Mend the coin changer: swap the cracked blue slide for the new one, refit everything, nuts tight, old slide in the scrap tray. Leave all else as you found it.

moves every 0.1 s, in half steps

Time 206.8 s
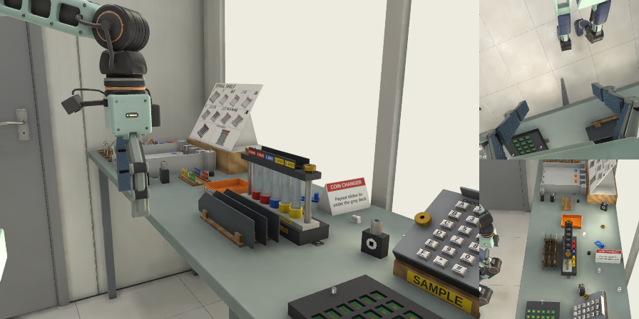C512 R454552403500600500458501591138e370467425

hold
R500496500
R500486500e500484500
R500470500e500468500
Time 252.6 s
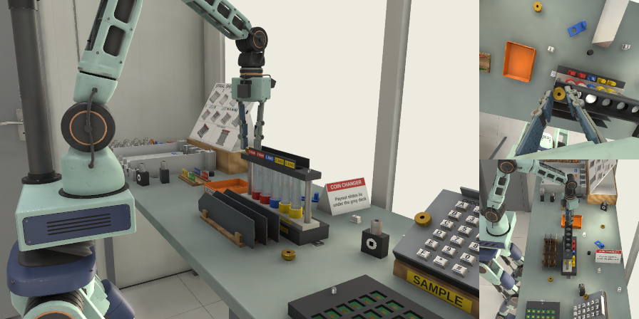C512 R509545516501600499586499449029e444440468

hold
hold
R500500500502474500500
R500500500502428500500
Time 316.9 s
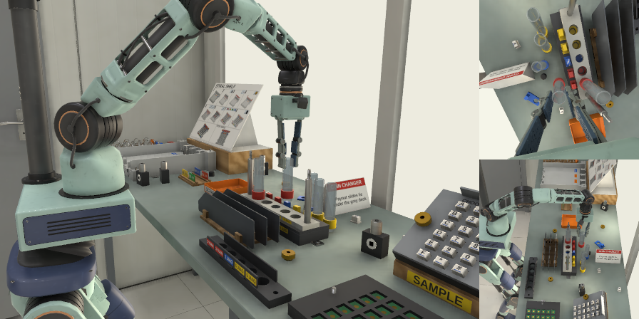C512 R536560513500600499413499451030e483465448

R504538508
R500520500
R500512500
R500508500
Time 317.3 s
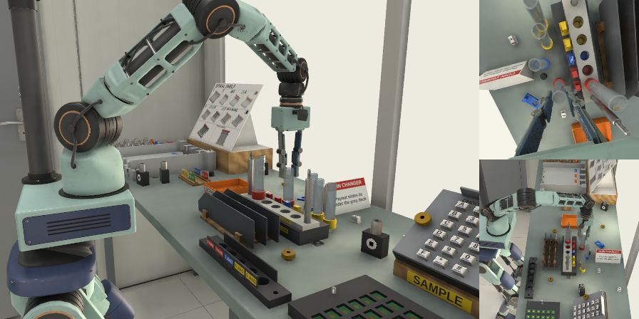C512 R536566514500600499413500451030e485467449

hold
hold
R500504500500500500514
hold
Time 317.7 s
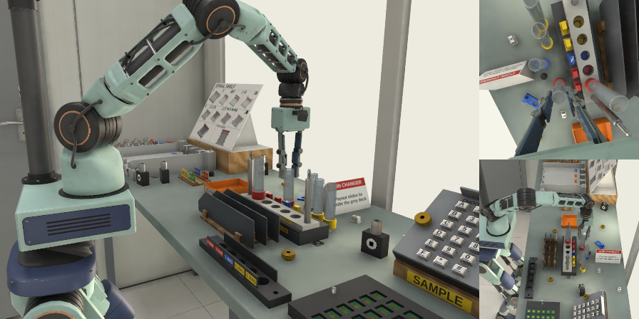C512 R536566514501600499413500451035e485467449

hold
hold
R500490500
R500478500
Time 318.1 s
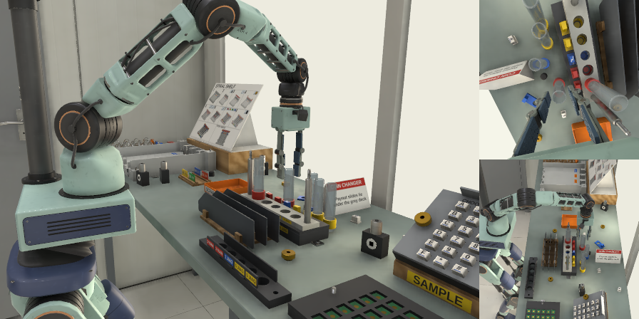C512 R536565514501600499413500451044e485467449

R500466500
R500456500
R494448498
R484446494
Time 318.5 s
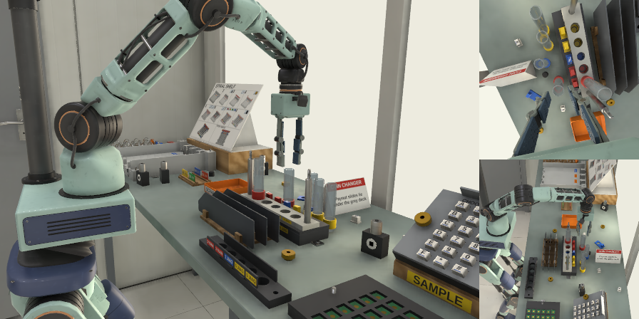C512 R535555514501600499413500451044e482463449

R474444489e470474485
R466448489
R460462487
R456480487
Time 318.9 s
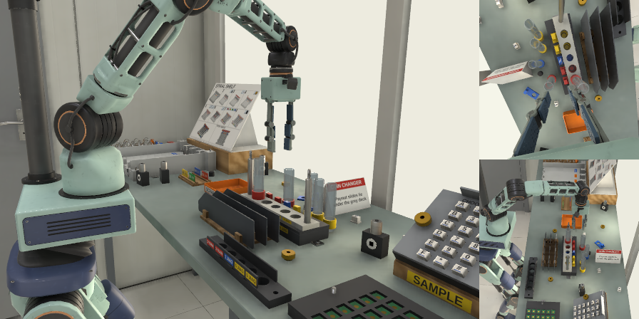C512 R527545511501600499413501451044e474456445

R450494483
R443500480
R446508482
R458518485
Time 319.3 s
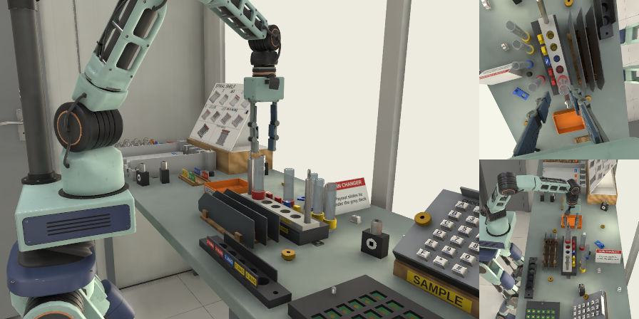C512 R516546507501600499413501451044e464450442

R478530491
R492542498
R498546500
R500538500
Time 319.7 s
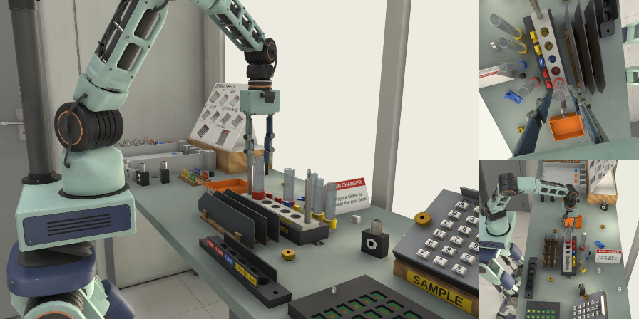C512 R514555506500600499413500451044e465450442

R500522500
hold
hold
hold
R500500500500500500483
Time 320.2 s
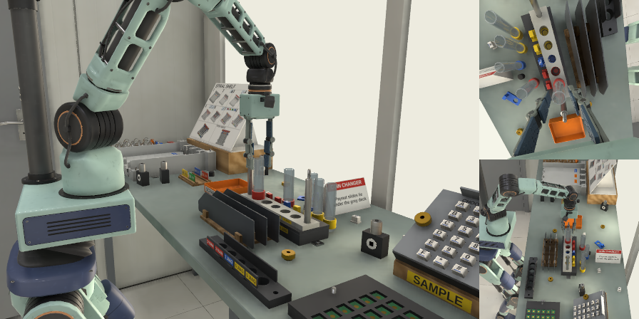C512 R514556506501600499413500451044e466451442

hold
hold
hold
hold
hold
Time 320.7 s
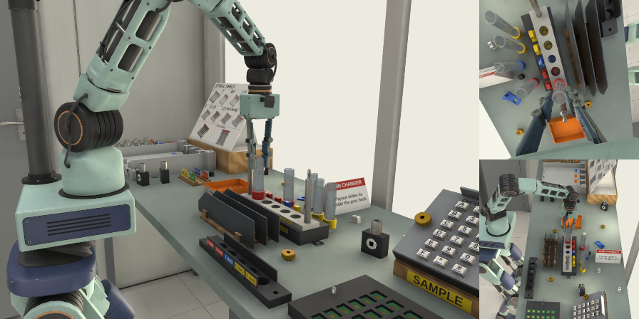C512 R514556506501600499413500451030e466451442

R500488502500500500495e500500494
R500468502
R506456502
R514458506
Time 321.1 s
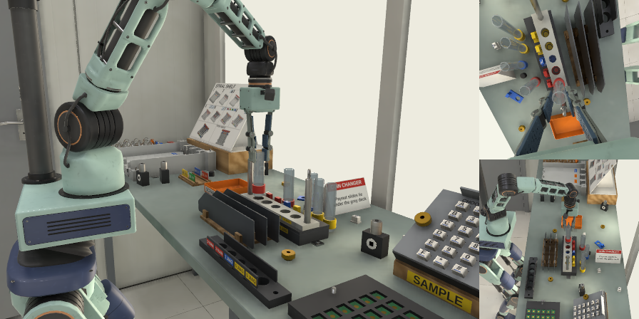C512 R514551507501600499413500451030e464450442

R530472517
R547488529
R553498539
R543506539
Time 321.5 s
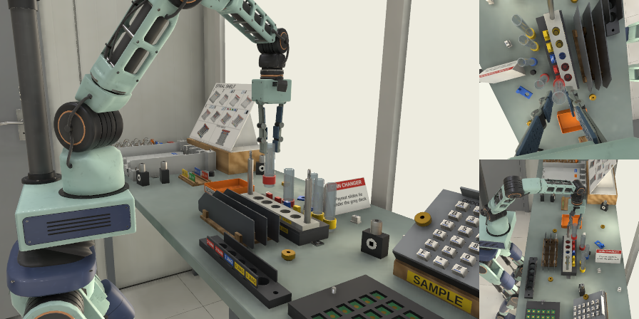C512 R523547512500600499413499451030e472454446

R531522539
R525544541
R521562541
R517568532e539540521
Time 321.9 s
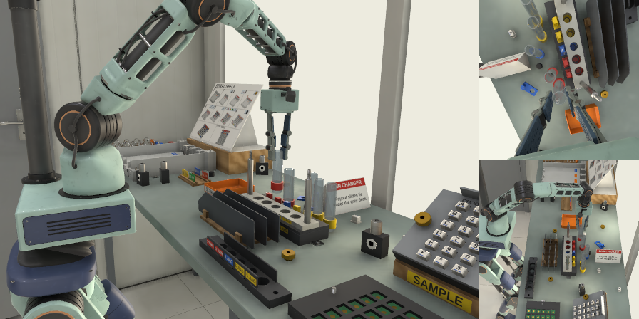C512 R529556521500600499413499451030e481462453

R509558520
R504540508
R500520502
R498512500
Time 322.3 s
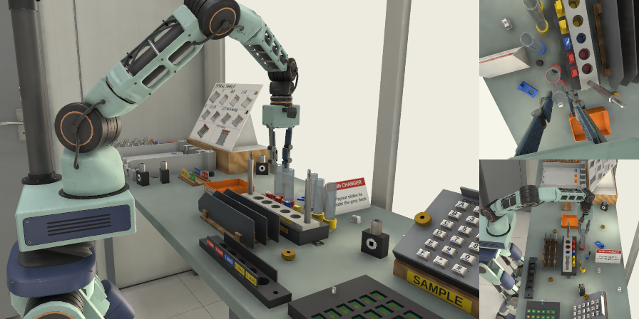C512 R531565524501600499413500451030e485467455

R500508500
hold
hold
R500504500500500500512
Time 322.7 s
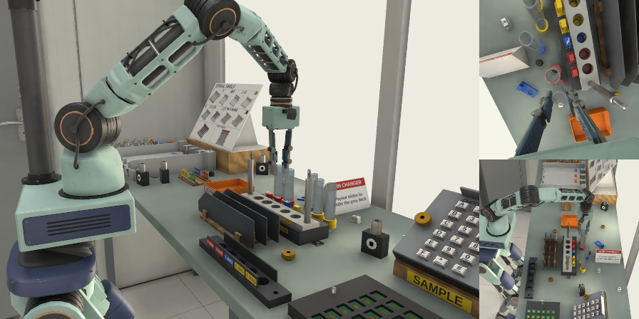C512 R531566524501600499413500451030e486467455

hold
hold
hold
R500492498
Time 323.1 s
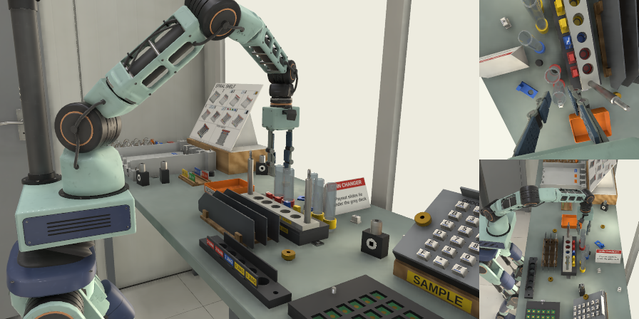C512 R531566524501600499413500451042e486467455

R500478498
R500464500
R500454502
R498454496
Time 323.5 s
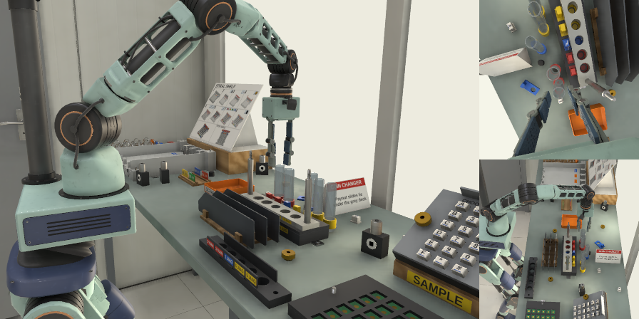C512 R531558524501600499413500451042e483464455

R494462488
R487478474
R477490457
R472498445e469476457
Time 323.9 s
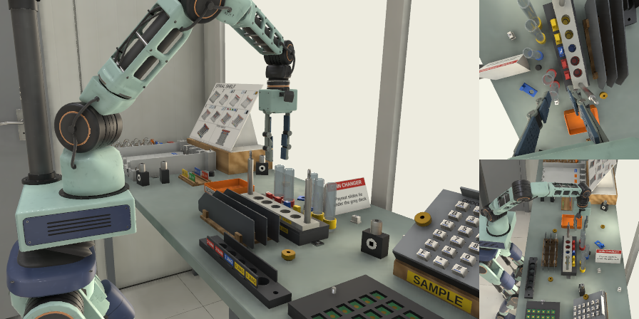C512 R527554517501600499413500451042e478459450

R470502443
R471508447
R471520449
R469532447
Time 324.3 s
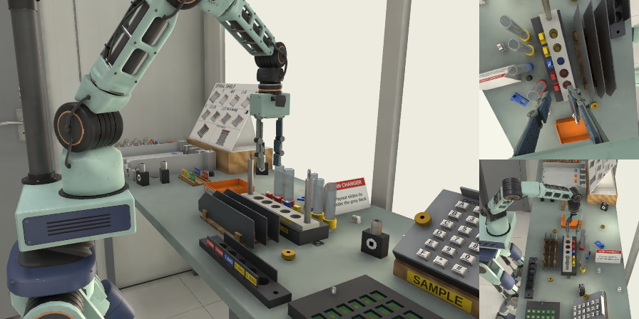C512 R520557505501600499413501451042e470454442

R468540443
R473542449
R481542463
R489544480
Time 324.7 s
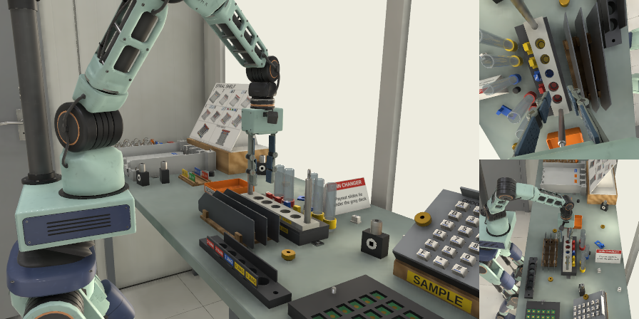C512 R515566495501600499413500451042e466453437

R496544492
R500544498
R500540500e526518499
R498530502
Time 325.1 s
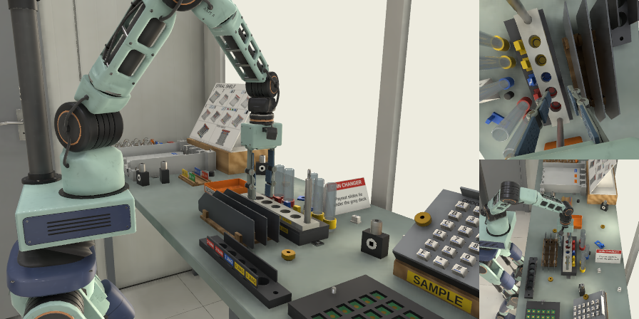C512 R515576495500600499413500451042e471456437

R500514500
hold
hold
R500498500500500500479
hold
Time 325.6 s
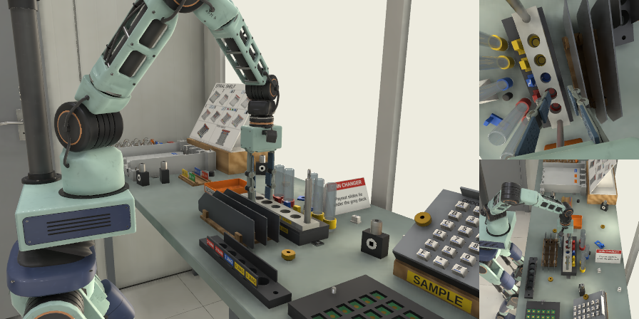C512 R515576495500600499413500451042e472457437

hold
hold
hold
hold
R500502500
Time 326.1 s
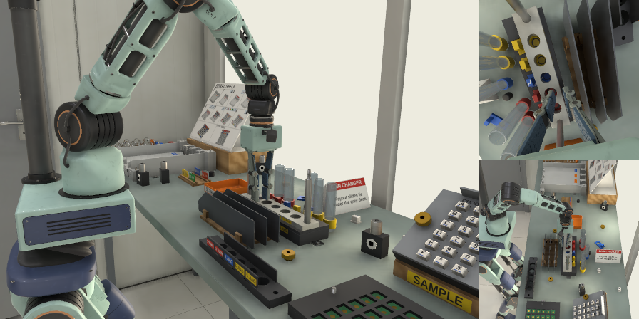C512 R515576495500600499413500451021e472457437

R500514500
R500524500
R502522502
R500516500
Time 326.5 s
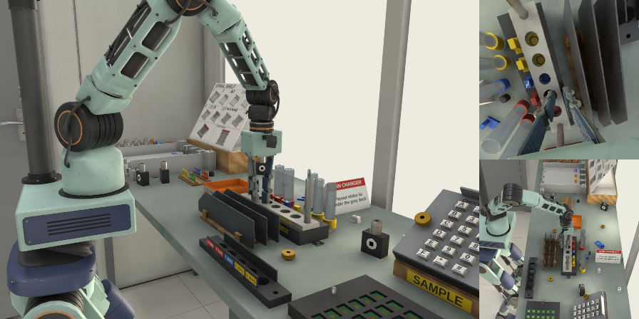C512 R515580495500600499413500451021e474458437

R500510500
hold
R500500500
hold
R500500500500500500479
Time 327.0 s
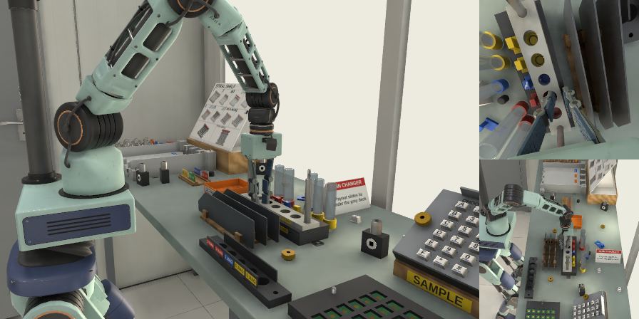C512 R515581495500600499413500451021e475459438

R500500500
hold
hold
hold
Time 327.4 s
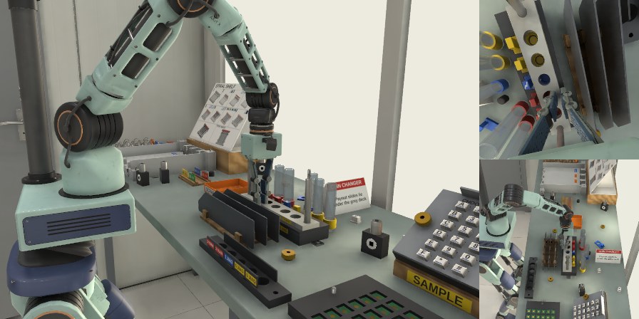C512 R515581495500600499413500451009e475459438

hold
R500496500
R500476500
R500452500
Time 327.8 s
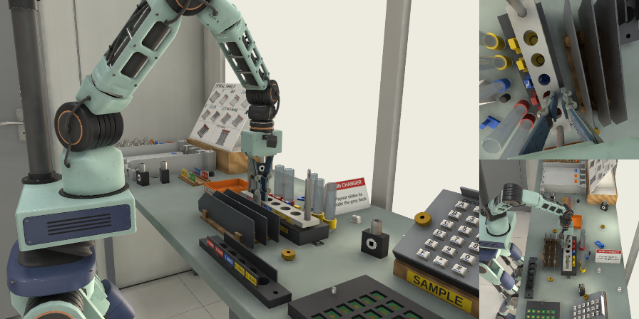C512 R515578495500600499413500451009e474458437

R500426500
R500406500
R500396500e448468491
R500396500
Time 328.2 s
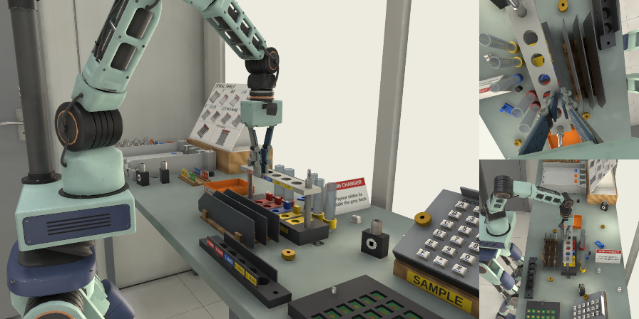C512 R515557495501600499413500451009e463451436

R500404500
R498416502
R494442506
R484464512
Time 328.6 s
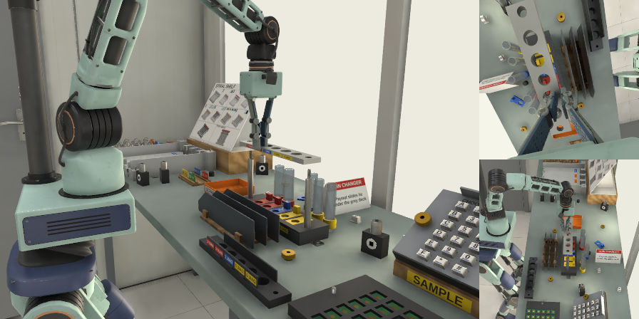C512 R514541496500600499413500451009e454446437

R463484527
R441494540500500500500
R427502548
R418506554
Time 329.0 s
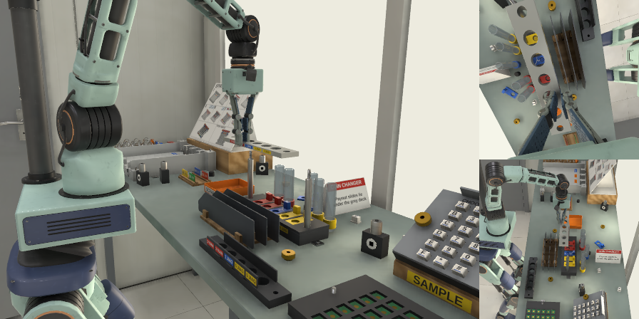C512 R500540505501600499413500451009e447442441

R418514556
R420522556e479490525
R420530556
R420532554
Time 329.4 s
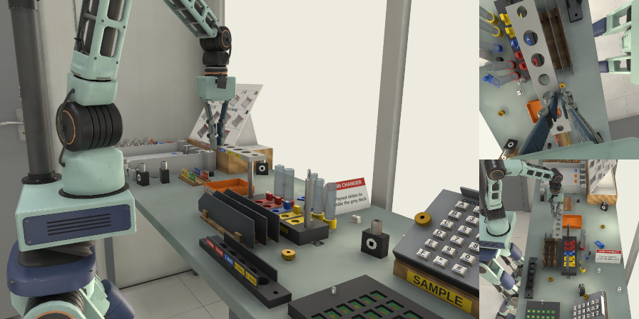C512 R482546517501600499413500451009e441439449

R420532554
R420532556
R422532554
R420532554
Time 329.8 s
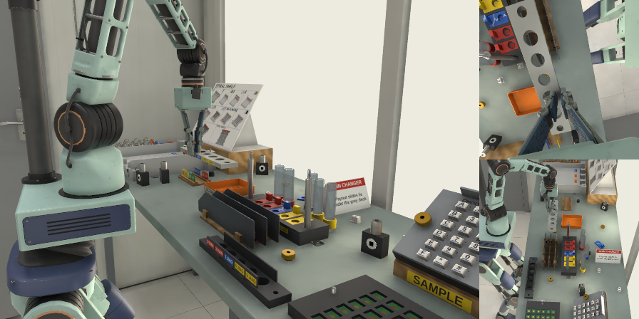C512 R465553529501600499413500451009e439438457

R422532554
R422532554
R424534554
R431534548
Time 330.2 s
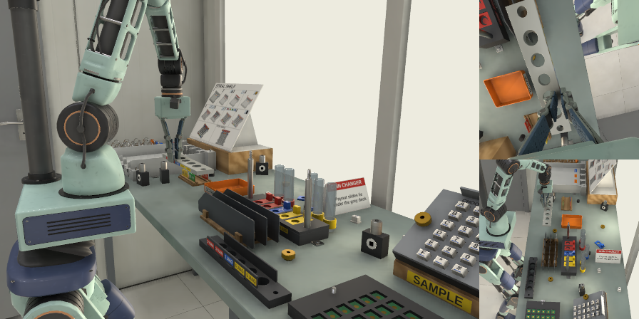C512 R448561541501600499413500451009e446441467

R443542538
R455552531
R463570525
R471582519e536538569
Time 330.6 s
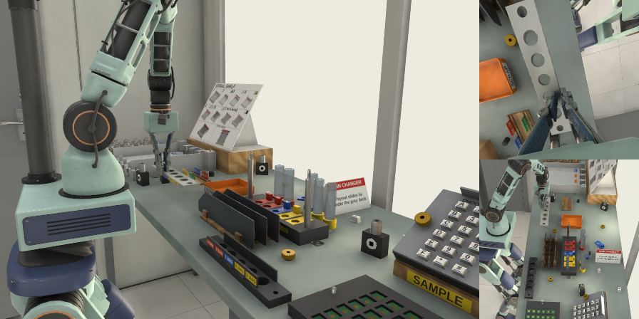C512 R438575548500600500413500451009e452446481

R478582513
R484572510
R490550506
R498528502
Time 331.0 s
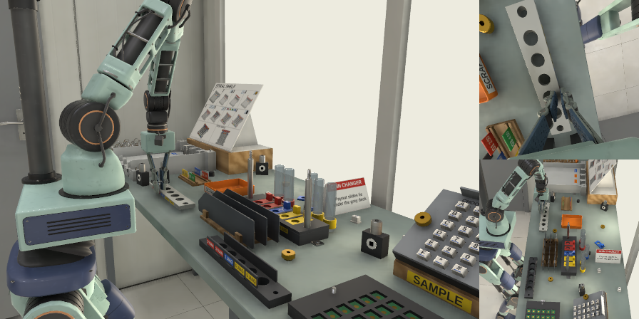C512 R435589550500600500413500450009e457454494

R500514500
R500508498
R500504500
hold
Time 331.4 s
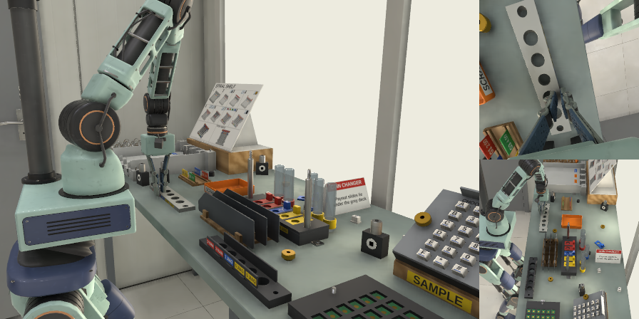C512 R436590549501600500413501451009e457455495

hold
R500502500500500500515
hold
hold
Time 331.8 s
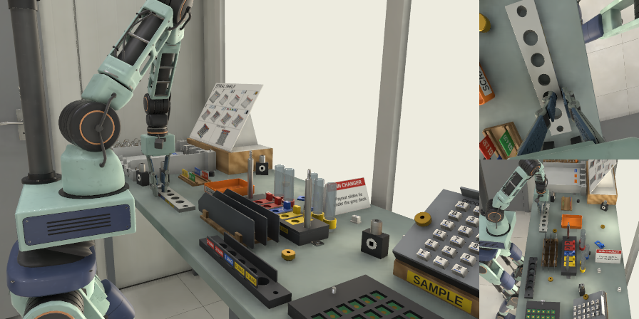C512 R436590549501600500413501451023e457455496

hold
hold
hold
R500488500
R500470500
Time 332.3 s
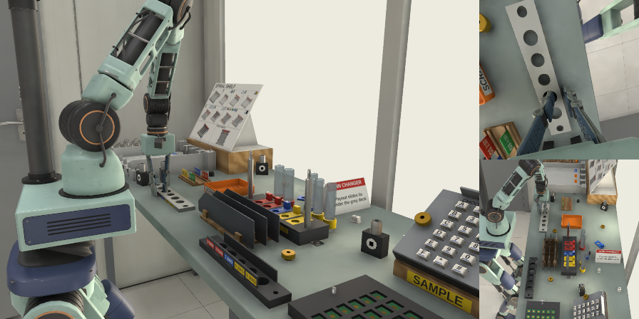C512 R436589549501600500413501451024e457454495

R506456496
R518454491
R537454479
R557454468
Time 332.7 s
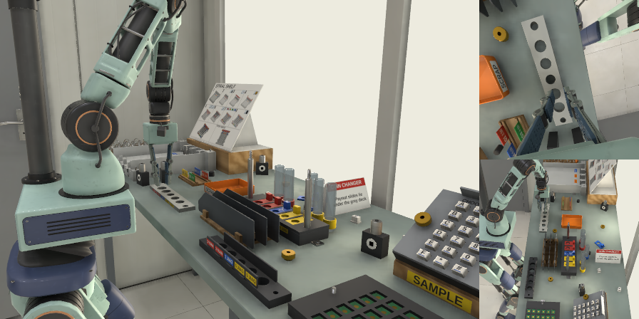C512 R440579547501600500413501451024e455449485

R573452460
R577452456
R577452454e486480428
R581450452e482482433
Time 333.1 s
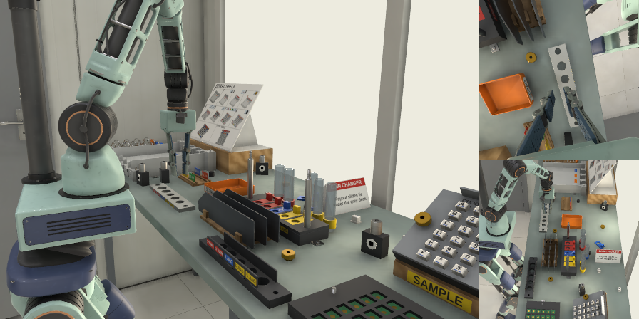C512 R456568538500600500413500451024e453444469

R581450454e478484443
R579450456e475488453
R579450456e477490459
R579450454e481492463
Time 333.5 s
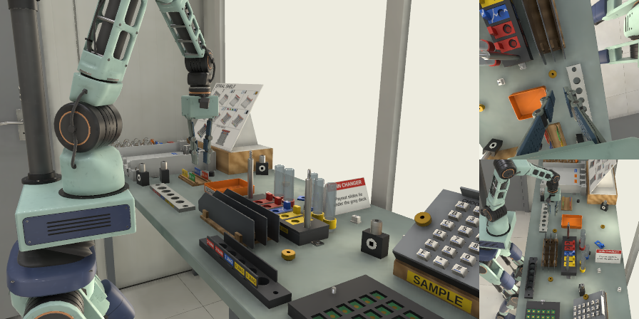C512 R474557527500600500413500451024e447441457

R579450454
R579450454
R579452454
R575454456
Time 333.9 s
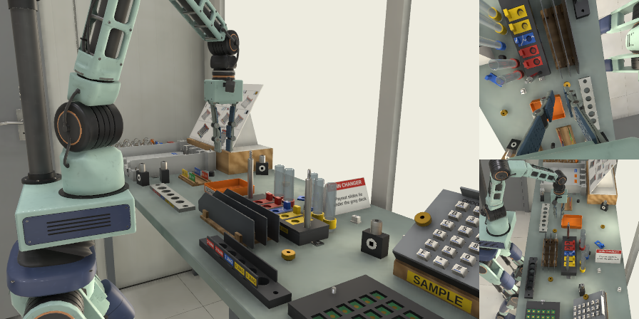C512 R491546517500600500413500451024e446440451

R567466462
R561480466
R553498469
R545512473
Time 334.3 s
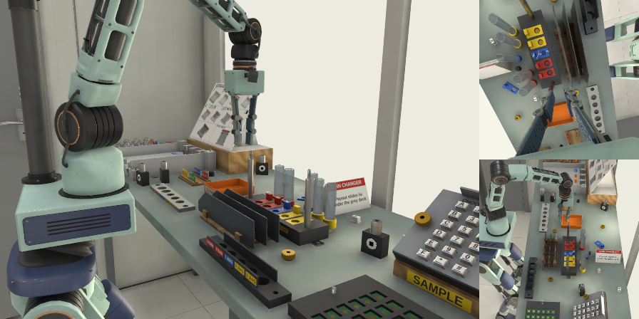C512 R505541509500600500413500451024e450442447

R547532473
R555554472
R561570466e565538476
R561574464
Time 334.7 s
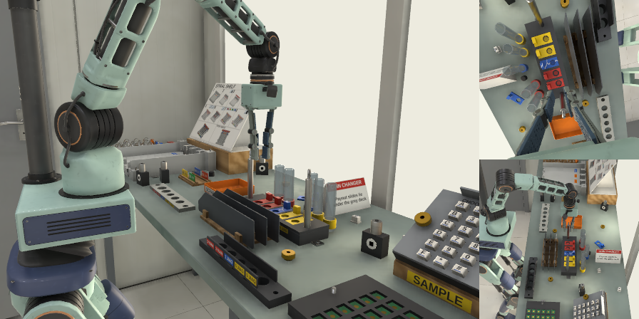C512 R516552502500600499413499451024e462449443

R563576464
R561574466
R553572469
R541566477
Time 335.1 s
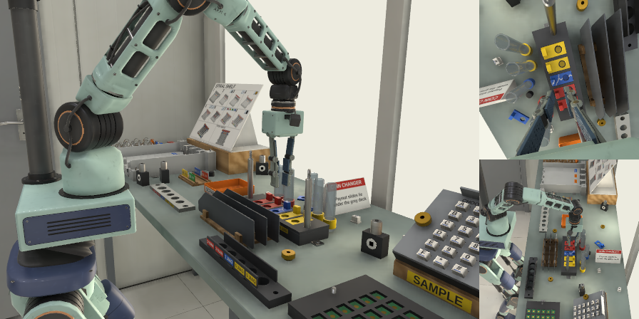C512 R529569495499600499413499451024e475459439

R524556487
R510544496
R500534500
R498524502
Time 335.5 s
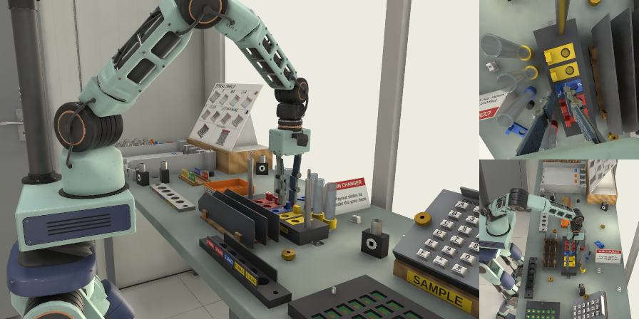C512 R533579493500600499413499451024e481464440

R500516500
hold
hold
hold
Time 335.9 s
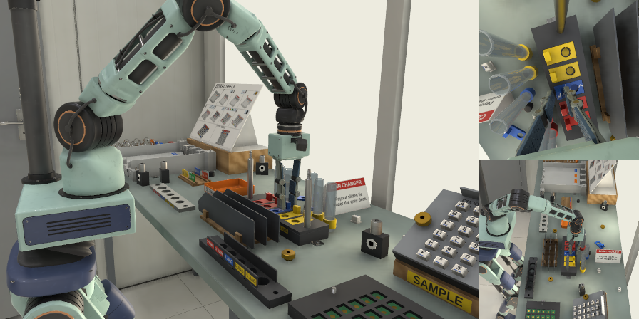C512 R533581493500600499413500451024e481464440

R500500500500500500476
hold
hold
hold
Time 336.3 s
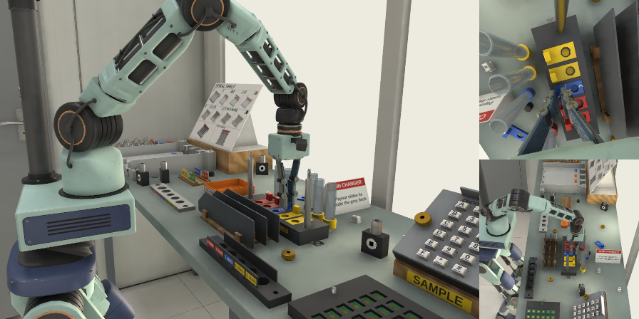C512 R533581493500600499413500451011e481464440

hold
hold
R500490500
R500476500
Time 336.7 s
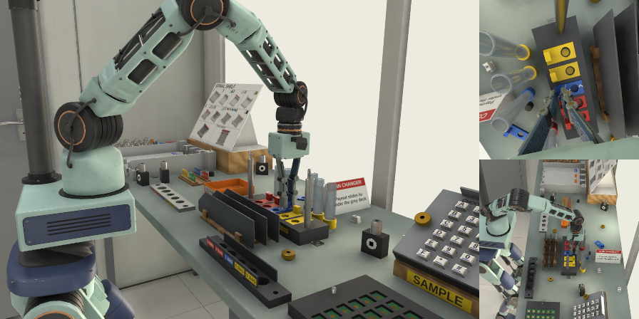C512 R533580493500600499413500451011e481464440

R498458504e484486494
R494444510
R485432522
R479420537
